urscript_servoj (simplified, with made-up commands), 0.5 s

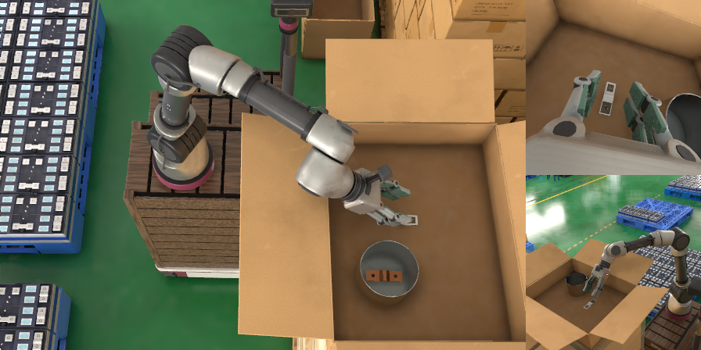R joints -57 5 89 32 47 135, 558 454 1284, 1 75 -66, 100 -3 -1, 50. Camera 1107 166 2652, -41 -1 -91, -2 100 0
servoj([-1.0030, 0.0862, 1.5497, 0.5631, 0.8202, 2.3590])
rq_move(141)

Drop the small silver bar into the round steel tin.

servoj([-1.0188, 0.1315, 1.5709, 0.5939, 0.7608, 2.3168])
